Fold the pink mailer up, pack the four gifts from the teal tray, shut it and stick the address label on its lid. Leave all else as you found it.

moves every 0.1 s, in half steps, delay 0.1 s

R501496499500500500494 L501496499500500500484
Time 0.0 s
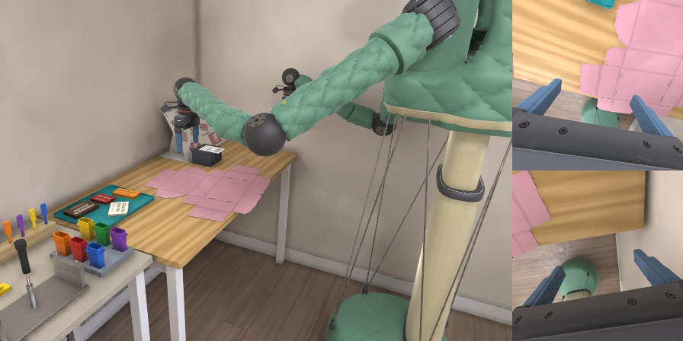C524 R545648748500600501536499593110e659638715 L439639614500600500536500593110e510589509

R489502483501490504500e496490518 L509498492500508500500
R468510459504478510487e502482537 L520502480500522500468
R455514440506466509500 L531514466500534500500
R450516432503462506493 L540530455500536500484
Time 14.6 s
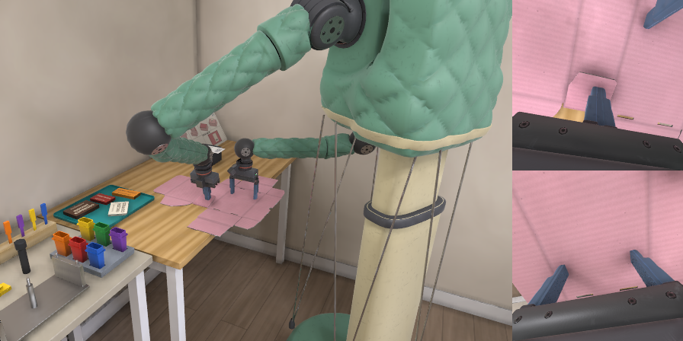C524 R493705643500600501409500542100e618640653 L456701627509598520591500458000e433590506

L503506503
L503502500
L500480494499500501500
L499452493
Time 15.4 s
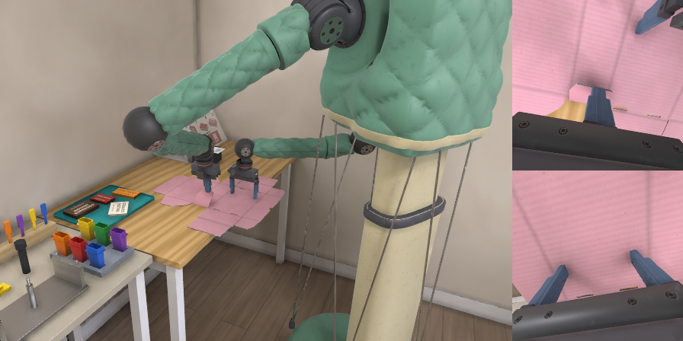C524 R493705643500600501409500542100e618640653 L457690627507598517591501458000e431586505

L599484450504498527500
R501504499 L607492454505498526500e526532486
R503494500 L606502460504498524500e531544495
R497482503 L606508463505498523500e538554499
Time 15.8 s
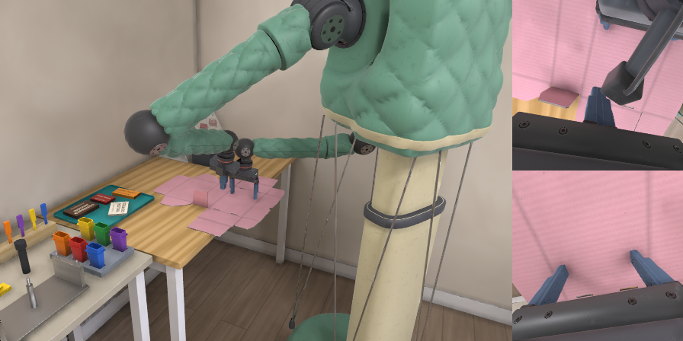C524 R493705643500600501409500542100e618640653 L472685620492598518590515459000e434588500

R467476515 L608512464504498521500e547562502
R436480526 L605516464504498521500e552566505
R418488513 L605522467503498523500
R421496496 L599526470504498521500
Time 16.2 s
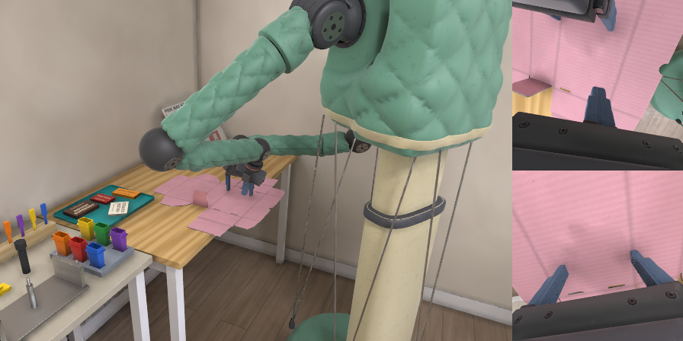C524 R486702646500600500409500542100e612638654 L496687612475594522587532462000e443600500

R451496490 L565516481503498514500
R484496496
hold
hold
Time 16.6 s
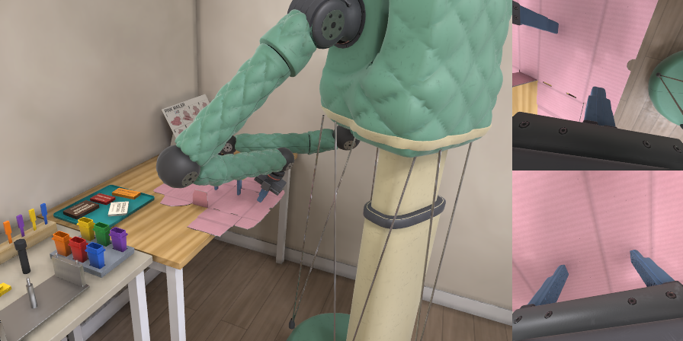C524 R475701646501600500409501542100e600635652 L509691608465591523583541463000e453611501

L503498500
hold
hold
R503498500
hold
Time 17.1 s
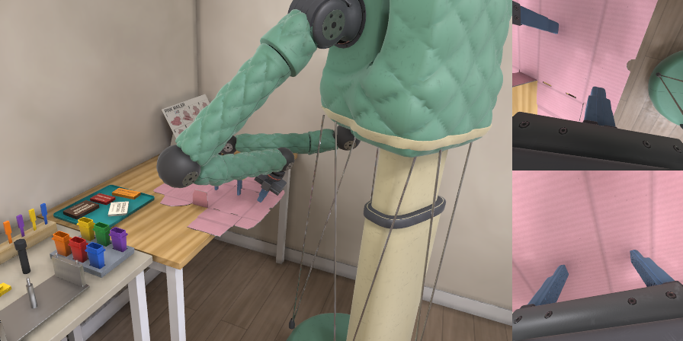C524 R475702646500600500409500542100e601635652 L509691608465591523583541463000e452611501

hold
R489500472 L540518489503500511500
R477502445 L574540481504498524500
R468500428 L574564481507498533500
R471500433 L547570491507496535500e570562529
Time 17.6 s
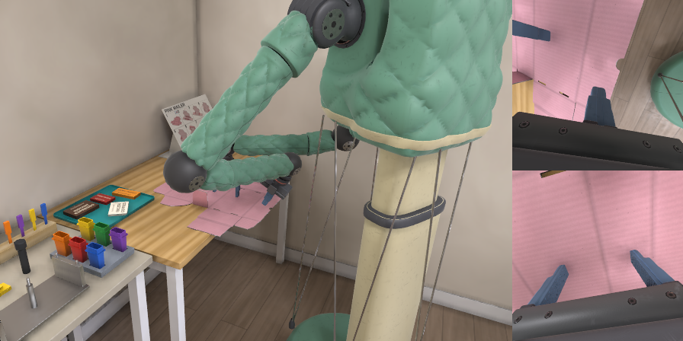C524 R473702641501600500409500542100e598635649 L516695606458588524580548464000e459617502

R482514456 L524550496504498524500
R495524483
R501520499
hold
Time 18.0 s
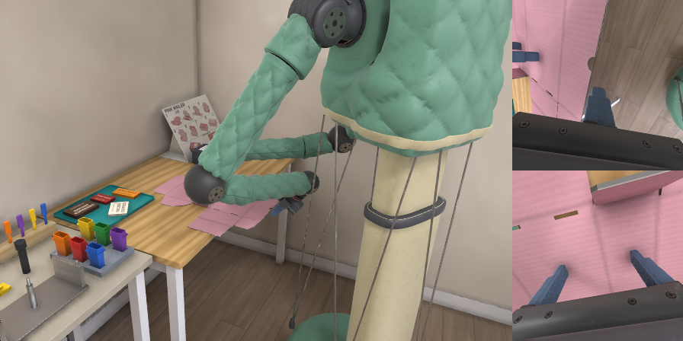C524 R468705631500600501409500542099e593635644 L522705605444579526572562467000e469626506

hold
L480524508
L462544515
L463522514
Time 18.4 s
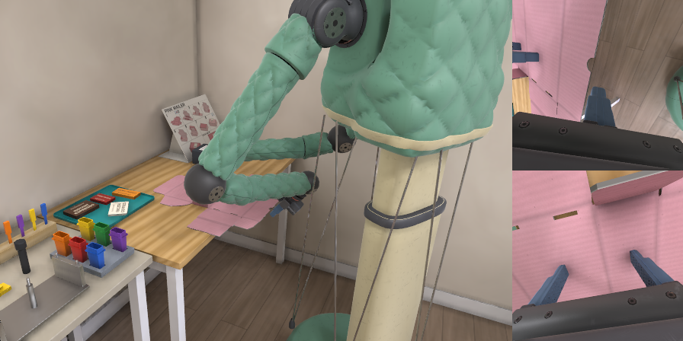C524 R468705631500600501409500542099e593635643 L521707606444579526572561467000e469625506

L482480507500502500500
L491452506
L489446506e475482500
L484444507e473480501
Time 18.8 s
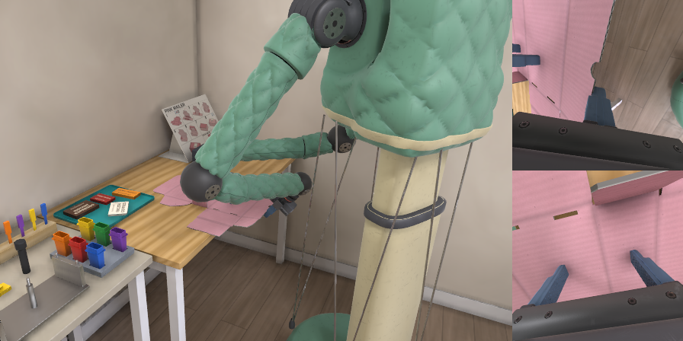C524 R468705632500600501409500542100e593635643 L516708608445579526572561466000e466624506

L482446510e473480501
L472450514e472478503
L463456519
L456464521499500499500
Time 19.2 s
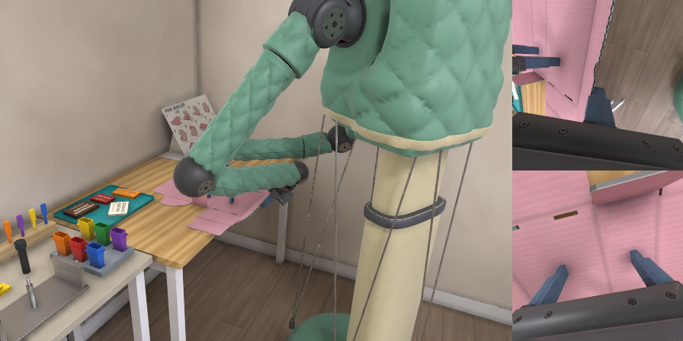C524 R468705631501600500409501542100e592635643 L511697610445579526572561466000e461620506

L450470524497500494500
L447480526497500491500
L445490526497500491500
L449502525496500493500
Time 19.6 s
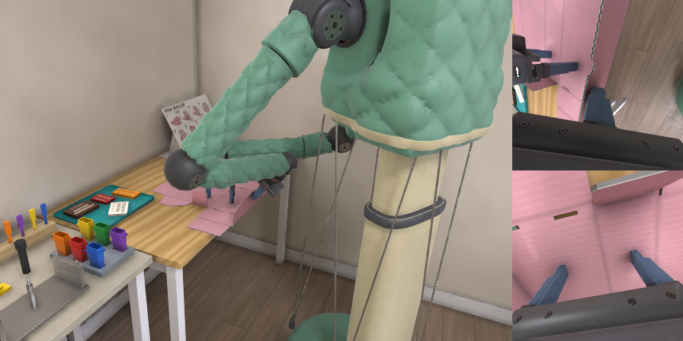C524 R468705631501600500409500542100e592635643 L503692613447581525573558465000e455615506

L455510522496500493500
L464516518496500493500
L476516512497500494500e484488510
L487510507499500496500
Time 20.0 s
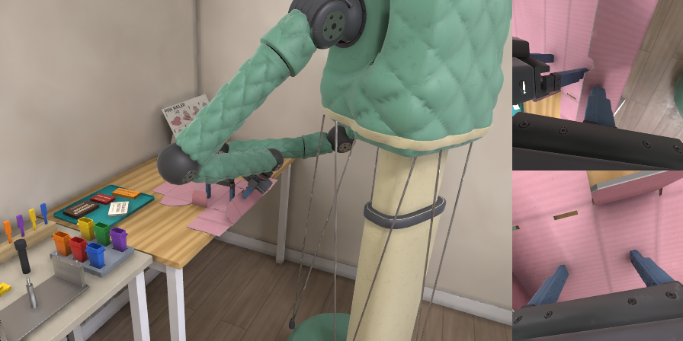C524 R468705632500600500409500542100e593635643 L493694618453586522577552464000e451611507

L499500501
L521488487501500501500
L544478474503500506500
L563486458
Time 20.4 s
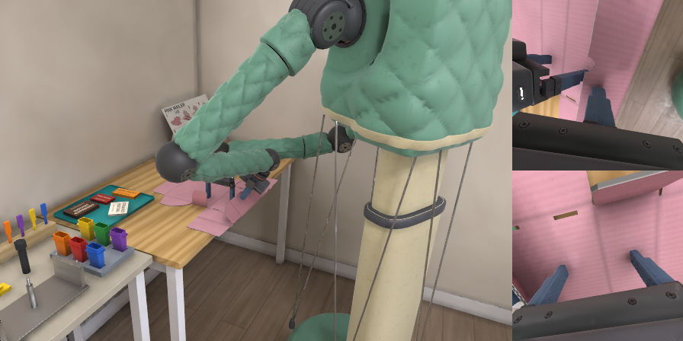C524 R468705632500600501409500542100e593635643 L492694618455587521579550463000e450610507

L563502453501500504510
L549516447501500504500
L532522447501500504520e510500476
L522524448e504494476
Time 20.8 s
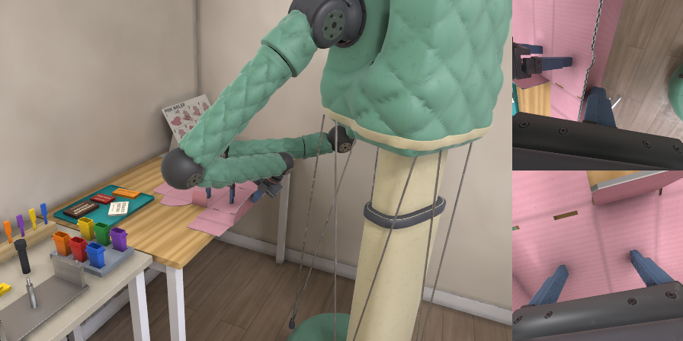C524 R468705632500600501409500542100e593635643 L504694609452585523577553464009e455614503

L516526448501500501515e503494472
L499528442501500501500e496484465
L478528438500500503516e485470462
L470530435
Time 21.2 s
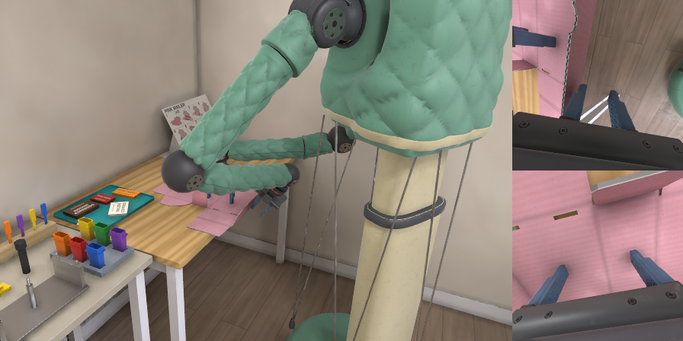C524 R468705632500600501409500542100e593635644 L506700598451584523576554465035e456612497

L470530435501500501515
L468530433501500501500
L469526437
L482516462
